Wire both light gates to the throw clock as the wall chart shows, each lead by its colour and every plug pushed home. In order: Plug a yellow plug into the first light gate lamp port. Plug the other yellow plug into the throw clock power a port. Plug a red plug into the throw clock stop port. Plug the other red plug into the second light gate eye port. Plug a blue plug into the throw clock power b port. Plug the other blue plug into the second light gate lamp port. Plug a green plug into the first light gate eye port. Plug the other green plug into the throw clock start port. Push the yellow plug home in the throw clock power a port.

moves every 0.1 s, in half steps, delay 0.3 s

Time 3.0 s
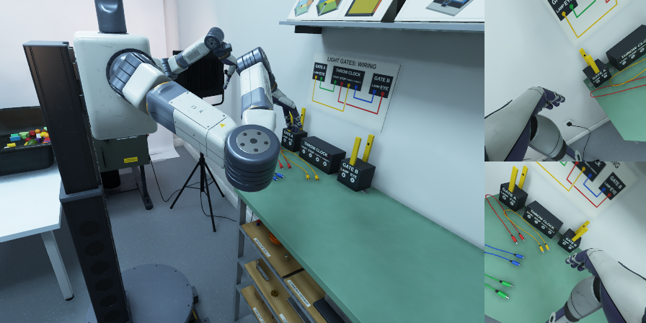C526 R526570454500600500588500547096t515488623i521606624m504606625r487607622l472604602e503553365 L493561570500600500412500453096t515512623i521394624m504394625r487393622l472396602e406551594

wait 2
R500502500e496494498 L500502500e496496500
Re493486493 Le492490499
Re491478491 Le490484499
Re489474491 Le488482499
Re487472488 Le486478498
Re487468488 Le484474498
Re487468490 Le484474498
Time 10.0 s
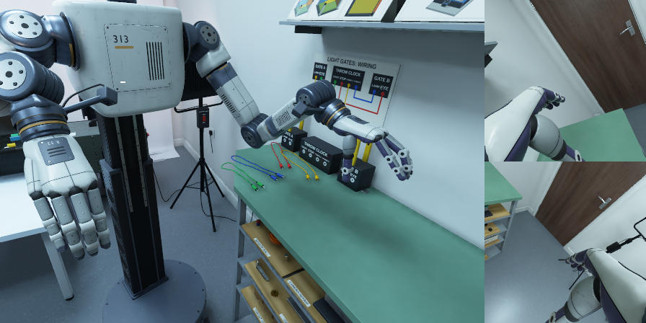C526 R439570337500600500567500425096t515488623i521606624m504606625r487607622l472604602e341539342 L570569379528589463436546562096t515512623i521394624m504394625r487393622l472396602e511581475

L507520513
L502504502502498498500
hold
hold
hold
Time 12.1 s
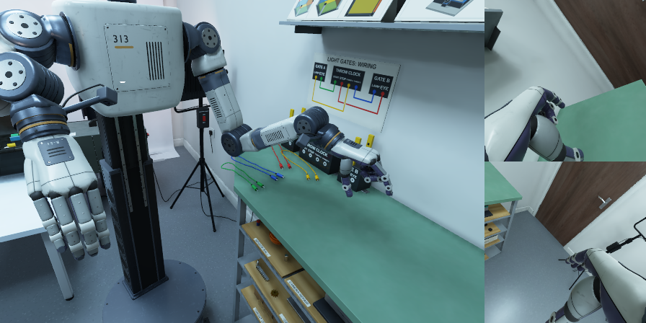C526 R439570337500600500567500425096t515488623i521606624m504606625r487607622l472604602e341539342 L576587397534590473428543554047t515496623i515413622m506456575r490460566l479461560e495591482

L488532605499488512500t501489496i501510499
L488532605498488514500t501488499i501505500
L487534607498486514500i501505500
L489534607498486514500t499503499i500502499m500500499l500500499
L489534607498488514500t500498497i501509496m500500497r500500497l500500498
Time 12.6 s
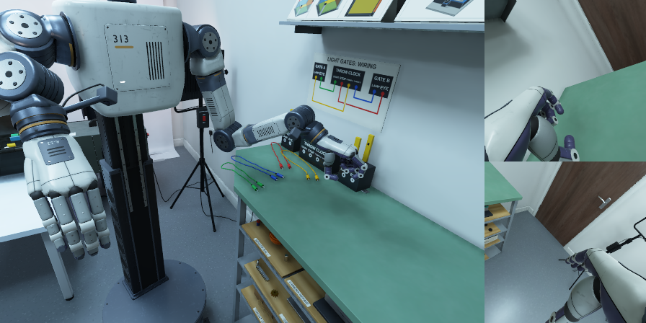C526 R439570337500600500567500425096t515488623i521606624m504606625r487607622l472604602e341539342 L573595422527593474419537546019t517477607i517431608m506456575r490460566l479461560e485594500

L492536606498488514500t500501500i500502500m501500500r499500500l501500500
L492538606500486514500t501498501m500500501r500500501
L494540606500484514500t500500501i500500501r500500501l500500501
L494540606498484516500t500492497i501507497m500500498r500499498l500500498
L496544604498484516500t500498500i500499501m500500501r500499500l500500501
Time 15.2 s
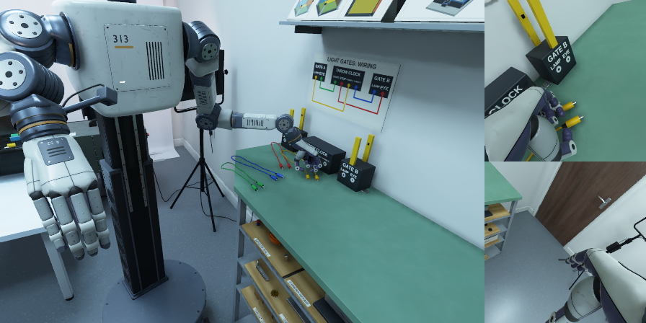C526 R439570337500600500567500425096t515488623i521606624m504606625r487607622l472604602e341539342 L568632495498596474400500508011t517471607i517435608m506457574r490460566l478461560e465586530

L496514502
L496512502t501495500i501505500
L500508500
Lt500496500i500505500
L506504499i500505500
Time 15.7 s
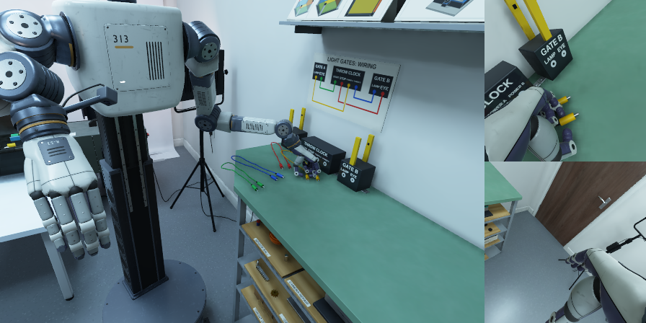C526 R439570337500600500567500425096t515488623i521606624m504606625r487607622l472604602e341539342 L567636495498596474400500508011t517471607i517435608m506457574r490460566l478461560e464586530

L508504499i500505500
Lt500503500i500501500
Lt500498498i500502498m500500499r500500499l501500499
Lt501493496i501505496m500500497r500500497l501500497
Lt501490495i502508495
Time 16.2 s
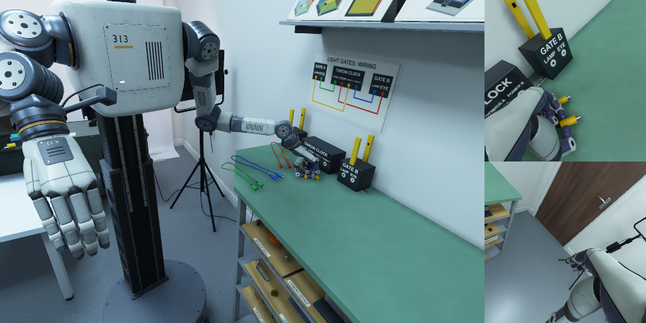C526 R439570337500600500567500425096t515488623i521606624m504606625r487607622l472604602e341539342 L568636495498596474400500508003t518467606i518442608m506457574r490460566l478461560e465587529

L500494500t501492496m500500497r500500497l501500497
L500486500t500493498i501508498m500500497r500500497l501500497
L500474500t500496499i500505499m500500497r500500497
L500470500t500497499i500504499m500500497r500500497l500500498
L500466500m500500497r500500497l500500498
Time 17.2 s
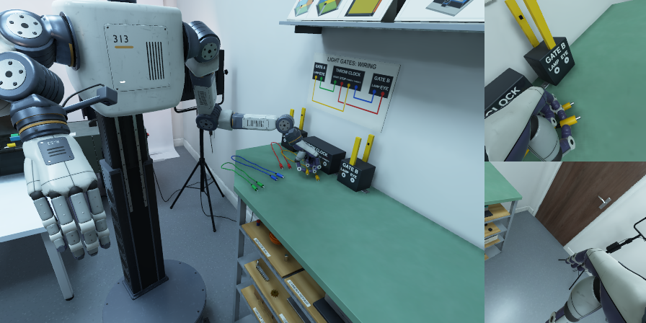C526 R439570337500600500567500425096t515488623i521606624m504606625r487607622l472604602e341539342 L568629495498596474400500508001t518466606i518443608m507456566r490460558l479461553e465585531

Lr499499499l500499499
L495498507500494500500
L487494521500482500500
L478490536500464502500r500499499l500499500
L468486551498448502500e444508483
L460484562498438502500e441494501
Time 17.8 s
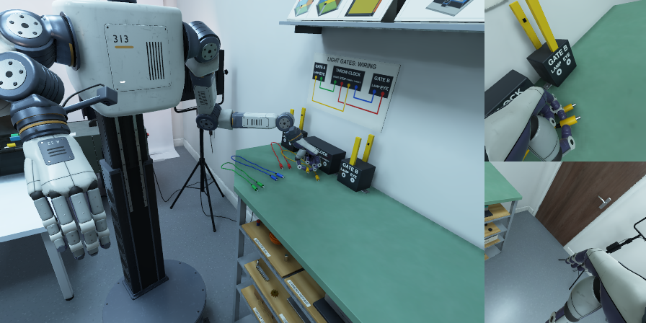C526 R439570337500600500567500425096t515488623i521606624m504606625r487607622l472604602e341539342 L567628496499596474400500503002t518466606i518443608m507455563r490458557l478459551e463586531

L456482569498432502500r500499500e444484517
L456482569498430502500t500496498i501505497e452482518
L456482569498430502500t500495497i501506496e461482520
L458482568500430504500t501494497i502507496e473478523
L458486568500430504500t501492497i502508496e483476528
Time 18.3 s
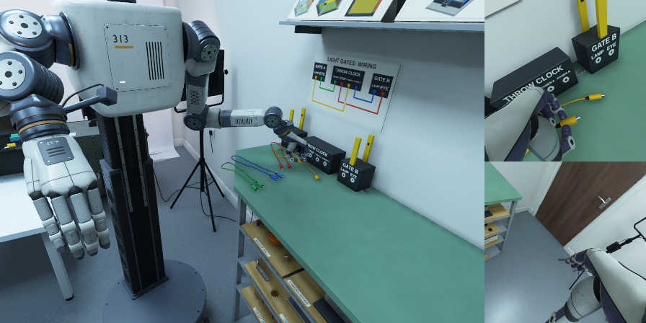C526 R439570337500600500567500425096t515488623i521606624m504606625r487607622l472604602e341540342 L558624511511596474411498454002t518466606i518443608m507455563r490457556l478458551e450585531

L458492568498430502500t501491496i502509495e490476531
L458498569498430502500e496476536
L458502569498430502500t501489495i501511495e506474537
L460508568500428504500e512476534
L458512568498428504500e509496507
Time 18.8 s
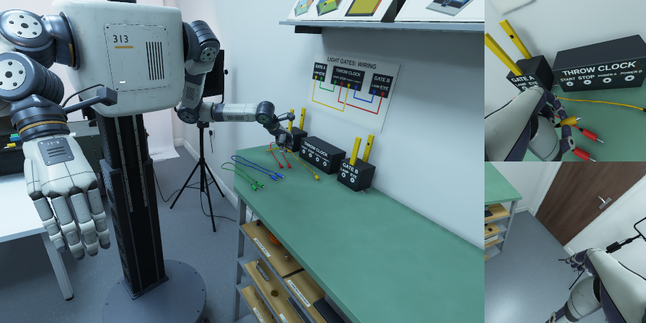C526 R439570337500600500567500425096t515488623i521606624m504606625r487607622l472604602e341540342 L548621528523596483452496412001t518465606i520443607m507455563r490457556l478458551e445579537

L460514568498430504500e508504497
L458516568498430504500e509510493
L460514568500430504500e514514488
L462516564500432504500e515522476
L467516561498438502500e515524472
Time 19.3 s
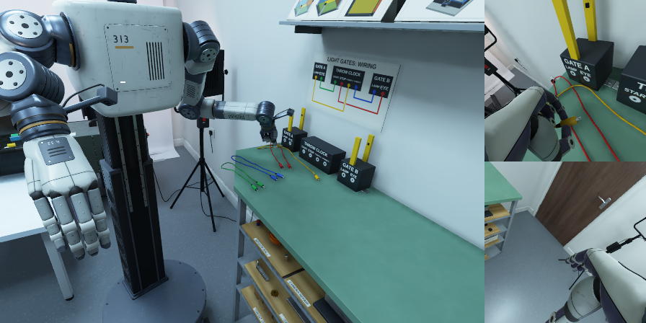C526 R439570337500600500567500425096t515488623i521606624m504606625r487607622l472604602e341540342 L538624545527596496510493401001t518465606i520444608m507455563r490457556l478458551e446577540

L484514550500454502500t502490495i501509494m500499499r500500499e524518481
L509512539500472502500t502491496i500508495e534516486
L523508525t502492496i500507496e534514488
L519506512t501495498i500504498
L506502503500500500500
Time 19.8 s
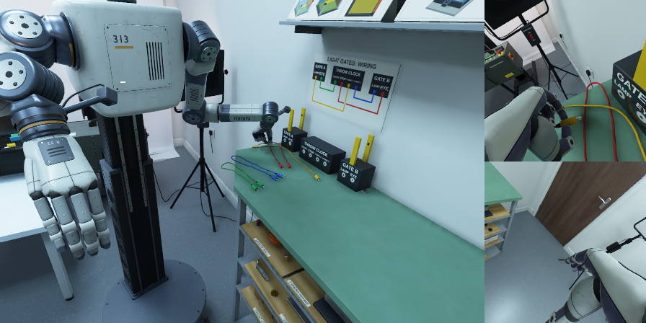C526 R439570337500600500567500425096t515488623i521606624m504606625r487607622l472604602e341540342 L532627558525597507551493414001t518465606i520444608m507455563r490457556l478458551e449581536

hold
hold
L515500508
L532500518
L546500524
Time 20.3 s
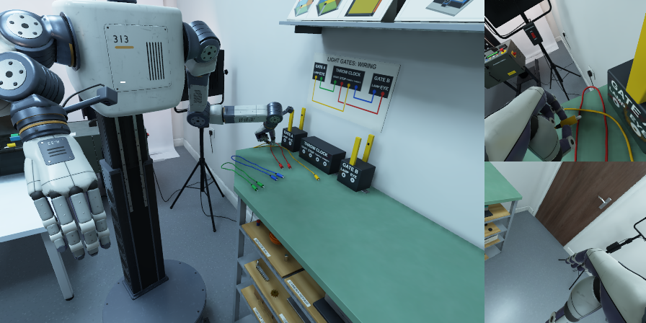C526 R439570337500600500567500425096t515488623i521606624m504606625r487607622l472604602e341540342 L535628561525597507553493416002t518466606i518443608m507454562r490457556l478458551e454583534

L548500524
L544500523
L536498518
L523498511
L509498505
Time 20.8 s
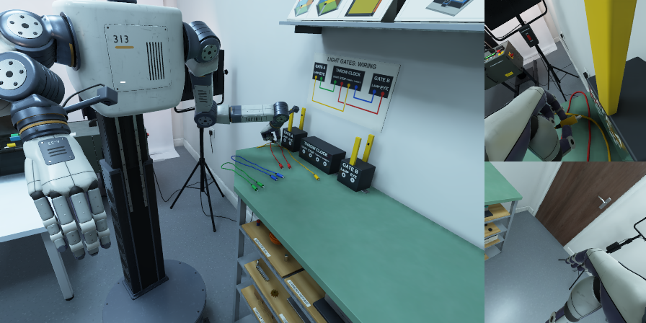C526 R439570337500600500567500425096t515488623i521606624m504606625r487607622l472604602e341540342 L543628565525597507553493416002t518466606i518443608m507454562r490457556l478458551e461583535

Le501496506
hold
L500500500
hold
L502500500
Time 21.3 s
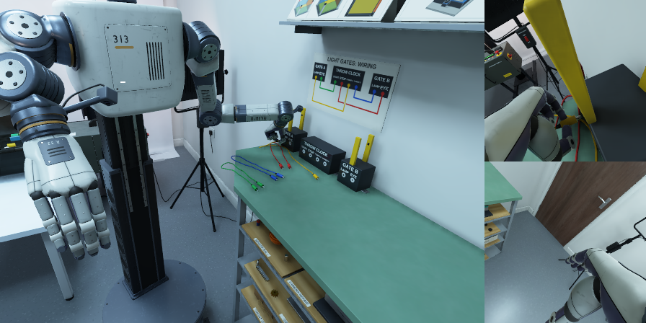C526 R439570337500600500567500425096t515488623i521606624m504606625r487607622l472604602e341540342 L547628567525597507553493416002t518466606i518443608m507454562r490457556l478458551e466583536

L508500503500498500500
L511500505
L513500508
L513500508
L513500508
L511500505i501506497
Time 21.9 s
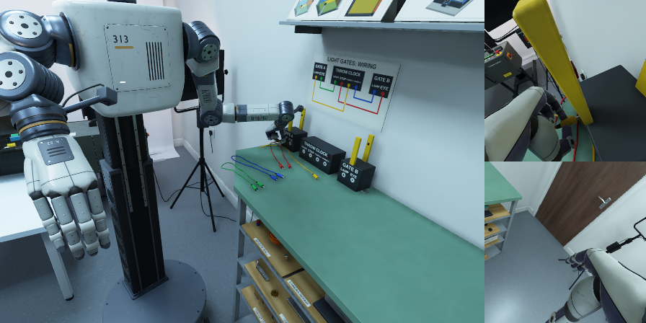C526 R439570337500600500567500425096t515488623i521606624m504606625r487607622l472604602e341540342 L548628568525597508554493416002t518466606i518443608m507454562r490457556l478458551e467582537

Lt502493497i501507497
L508500503t502492496i501508496
Lt503491496
Lt503490496i502510495
Lt503487494i503512493
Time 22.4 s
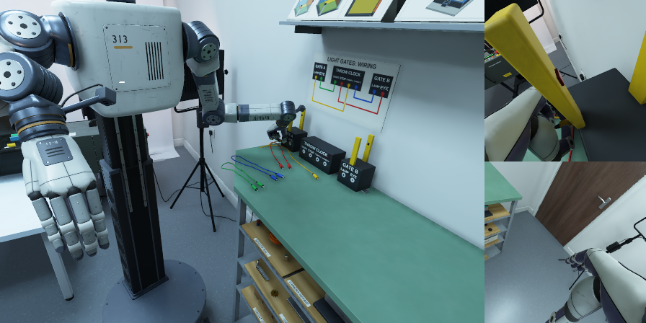C526 R438570337500600500567500425096t515488623i521606624m504606625r487607622l472604602e341540342 L550628569524597508554493416002t517465606i518443608m507454562r490457556l478458551e469582537

L509500505t504482490i504517489m500501501
L513500506500498500500t504482489i504517488
L517500508500496500500t504481489i504518488
L521500509
L523500511500498500500i504518489m500499499
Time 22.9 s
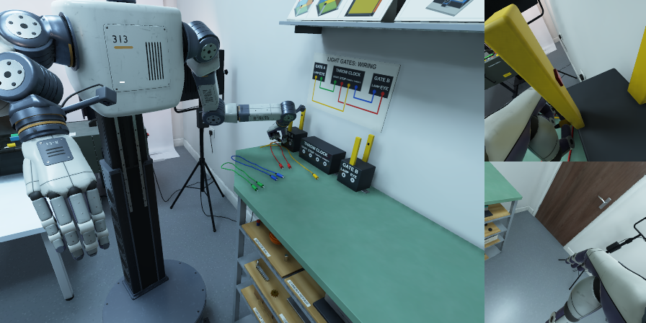C526 R438570337500600500567500425096t515488623i521606624m504606625r487607622l472604602e341540342 L550628569525597508554493416001t517465606i518443608m507455563r490457556l478458551e470582537

L525500511500498500500
hold
Lt504482489i504518488
hold
hold
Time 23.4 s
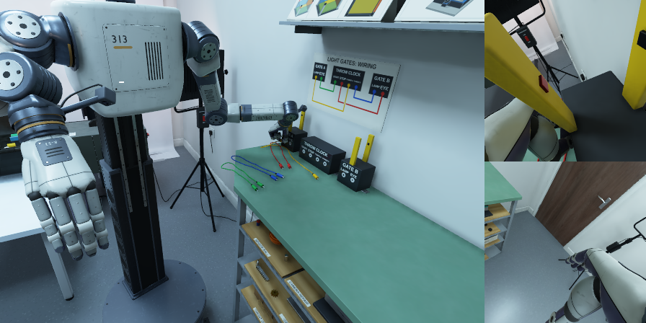C526 R438570337500600500567500425096t515488623i521606624m504606625r487607622l472604602e341540342 L552628570524597508557493418000t515464606i518443608m507455562r490457556l478458551e473582536

L508500503
L502500500t504486493i503515492
L500500500t501495498i501505498
L502500500500500500500t500501500i500499500
Lt500503500i500497500
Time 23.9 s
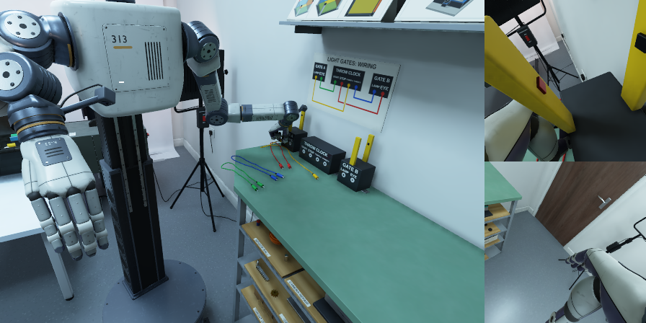C526 R438570337500600500567500425096t515488623i521606624m504606625r487607622l472604602e341540342 L552628570524597508557493418000t514464605i518443608m507454562r490457556l478458551e473582536

Lt500503501
hold
L500498500t500500499
L495480495t500499499
L491464489500504500500t500502499i499495499m500501502r500501501l500501501e488492513
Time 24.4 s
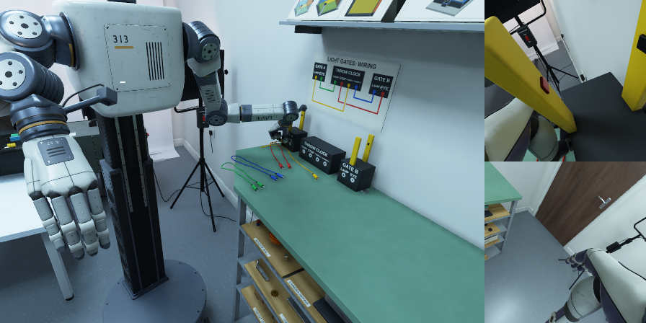C526 R439570337500600500567500425096t515488623i521606624m504606625r487607622l472604602e341540342 L552628570524597509557493418005t514467606i518440608m507454562r490457556l478458551e472582536

L493462471502518500500t502503500m500502506r500501502l500500503
L502474452502534500500t502503501m500502507r500502506l500501504
L510486431502550498500t502502501m500501507r500501504l501503504
L518490418502562498500m500500506l501502504
L521492410504568498500r500500502l501501503e465484522
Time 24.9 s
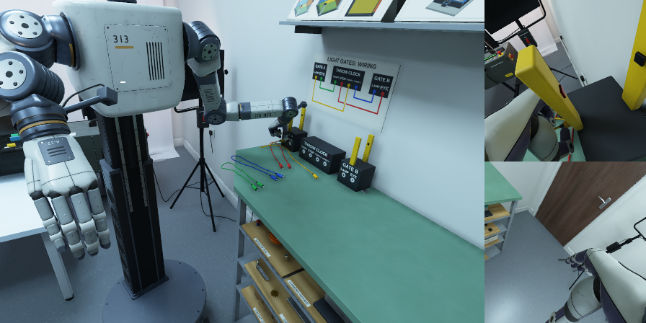C526 R439570337500600500567500425096t515488623i521606624m504606625r487607622l472604602e341540342 L551622568525597508553493416008t515469606i518436607m507456565r490458557l478459552e470581538

L521494410504568498500t501500500e473478527
L521496410504568496500r500500502l500500502e479476528
L524498412502568496500m500500501r500500502e487478527
L528502415502570498500r500500502e497476528
L532504415502568498500r500500502e509474529
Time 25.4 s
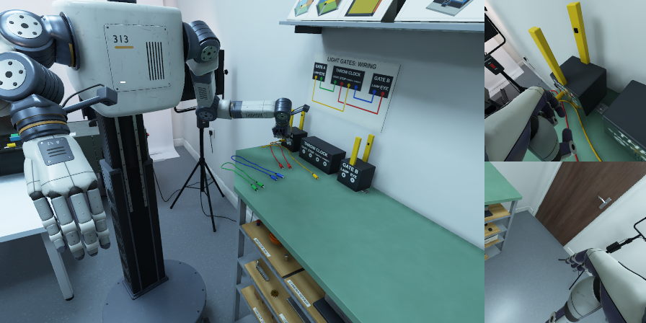C526 R439570337500600500567500425096t515488623i521606624m504606625r487607622l472604602e341540342 L555620548527596498506496400010t517471606i518435607m507457573r490459562l479461558e462578542

L534508415502568498500e519472528
L538512418502568496500e527472527
L540514420504568496500e535472526
L542514420504570496500e547468526
L541514424502566498500e554468522
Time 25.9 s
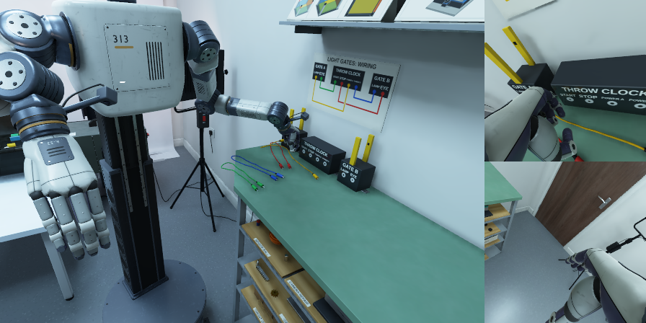C526 R439570337500600500567500425096t515488623i521606624m504606625r487607622l472604602e341540342 L563621524523596485446500416010t518471606i518435607m507457574r490459565l478461559e464571550

L538514432502560498500e558468519
L531510443502548498500e551472514
L523506458502536498500e541478509
L513502479500518498500e522488505
hold
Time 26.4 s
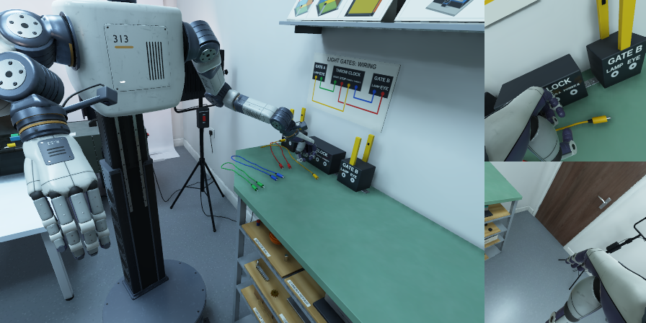C526 R439570337500600500567500425096t515488623i521606624m504606625r487607622l472604602e341540342 L571624507515596478412503452010t518471606i518435607m507457574r490459565l478461559e474565554

hold
hold
hold
L509516491
L518530480500502500500
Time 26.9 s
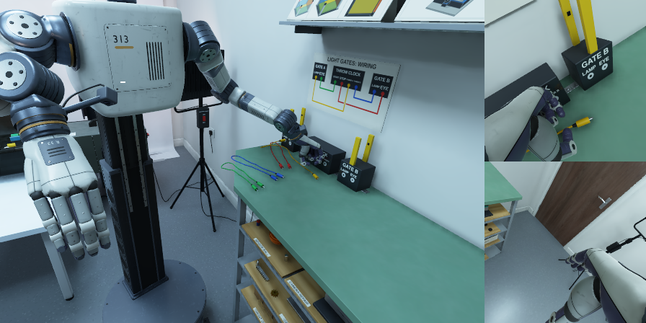C526 R439570337500600500567500425096t515488623i521606624m504606625r487607622l472604602e341540342 L574625501512596477406504467010t518471606i518435607m507457574r490459565l478461559e480562555

L521538476
L518534480500502500500
L509530489
L503526494
L500524498
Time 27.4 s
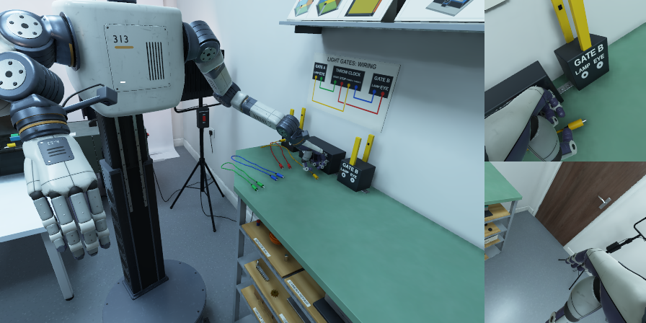C526 R439570337500600500567500425096t515488623i521606624m504606625r487607622l472604602e341540342 L577631498512596476405504468010t518471606i518435607m507457574r490459565l478461559e483566551

L500522500
L500514500
L500506500
hold
Lt500496500i501505500
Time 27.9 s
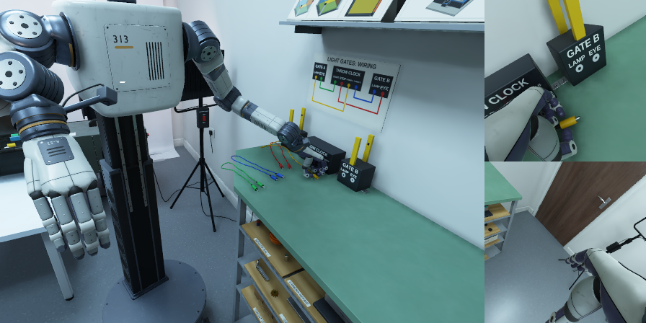C526 R439570337500600500567500425096t515488623i521606624m504606625r487607622l472604602e341540342 L577636497512596476405504468010t518471606i518435607m507457574r490459565l478461559e483569548

hold
hold
Lt500498500i500505500
Lt500498501
Lt500502501i500502500
Lt500499499i501502498m500500499
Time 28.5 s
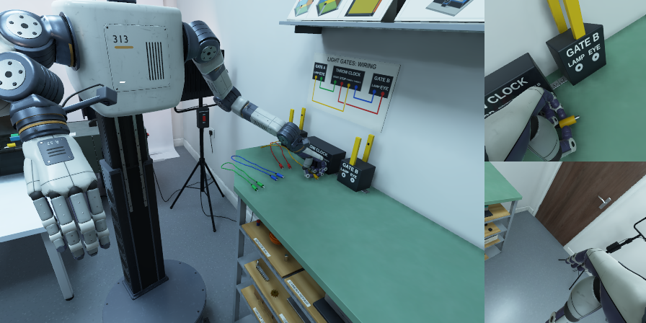C526 R439570337500600500567500425096t515488623i521606624m504606625r487607622l472604602e341540342 L577636497512596476405504468004t518467606i518440607m507457574r490459565l478461559e483569548

Lt500495497i501506496m500500497r500500497l501500497
Lt501491496i502509495
Lm500500497r500500497
Li501508497m500500497r500500497l501499498
Lt500495499i500505499m500500497l501499498
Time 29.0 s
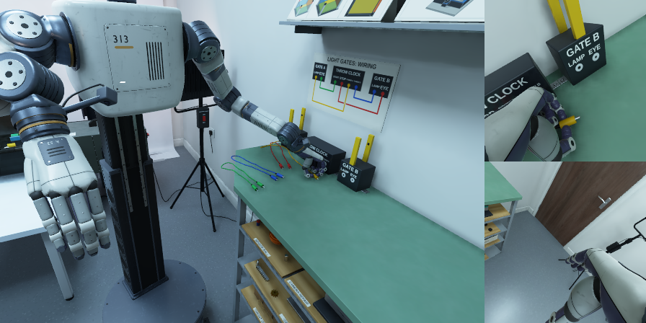C526 R439570337500600500567500425096t515488623i521606624m504606625r487607622l472604602e341540342 L577637497512596476405504468002t518466605i519442607m507457573r490459565l479461559e483569548

L500498500t500497499i500504499m500500497r500500497l500500498
L500490500t500496498m500500497l500500498
L500482500m500500497r500499497l500500498
L502472500t500496498m500500497l500499498e507482513
L500468500l500499498
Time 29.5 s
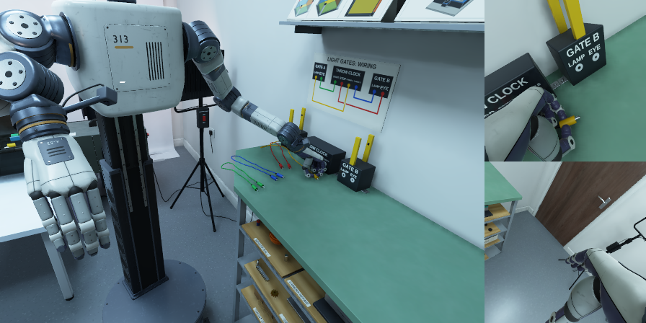C526 R439570337500600500567500425096t515488623i521606624m504606625r487607622l472604602e341540342 L577636497512596476405504468001t518466606i518443608m507457568r490459560l479460554e483569548

L500466500m500499498r499499498
L500472500
hold
hold
hold
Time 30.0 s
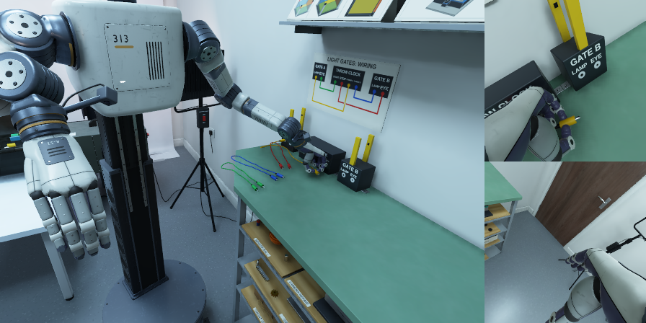C526 R439570337500600500567500425096t515488623i521606624m504606625r487607622l472604602e341539342 L577630497512596476405504468001t518465606i518443608m507456564r490458557l479459552e484566551

L498500502498488502500
L495498505496474502500
L491498509496456502500
L490498513496444504500e479552455
L490498515494436503500i501505497m500499499r500499500l500499500e486554448
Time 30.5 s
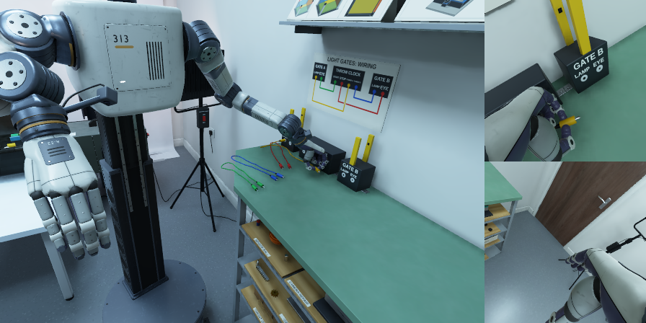C526 R439570337500600500567500425096t515488623i521606624m504606625r487607622l472604602e341539342 L577628497513596476407503464002t518465606i518443608m507456563r490458556l478459551e484566551

L490498517494432503500t500495498i501506496e491552443
L488500517494432503500t501494497i502507496e496550435
L490498515493432505500t501493497i502508496e504544434
L490498515493430505500t501492496i502509495e510540431
L490498515493430505500t501490495i501510494e516536431
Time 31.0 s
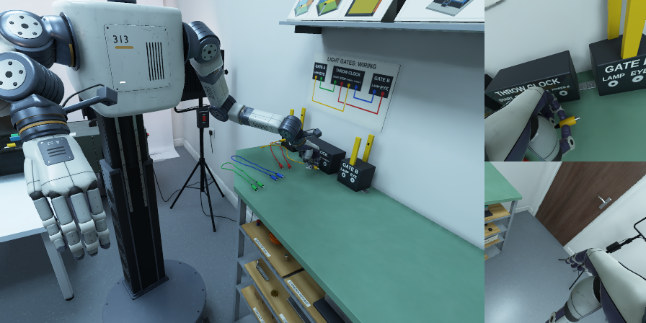C526 R439570337500600500567500425096t515488623i521606624m504606625r487607622l472604602e341540342 L575628501522595479435498424002t518465606i518443608m507455562r490457556l478458551e479578540

L490498515494432503500e520532432
L490498515494432503500t501489495i501511494e524526432
L490498515493430505500e528520433
L490500515493430505500e532514435
L492498515493432505500
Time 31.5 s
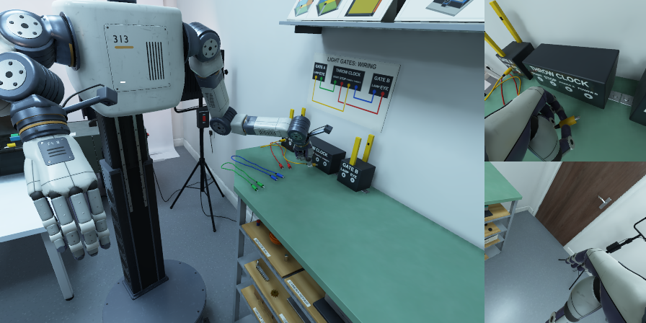C526 R439570337500600500567500425096t515488623i521606624m504606625r487607622l472604602e341540342 L573627505529595489493490401001t518465606i518444607m507455562r490457556l478458551e482589521

L494498515494436503500t502491496i502509495
L502500520496448504500t502490495i502510495
L511506527498462504500t502491496i502509496
L523506529498480502500t501494498i501506497l500500499
L529504524t500495498i500505497
